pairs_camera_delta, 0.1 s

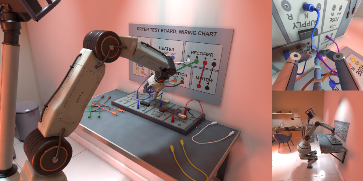R 81 11 1108, -23 47 85, -20 -88 43, 9, tips 0 -12 145, 11 6 146, -11 6 146. Base. Camera 505, 1 -93 -36

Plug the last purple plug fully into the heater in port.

position x=+1 y=+18 z=+8 rotation rx=+2.2 ry=-1.6 rz=-1.6 grip=-9 thumb thumb_x=+0 thumb_y=+3 thumb_z=-1 index index_x=-12 index_y=-2 index_z=-6 middle middle_x=+12 middle_y=-3 middle_z=-6
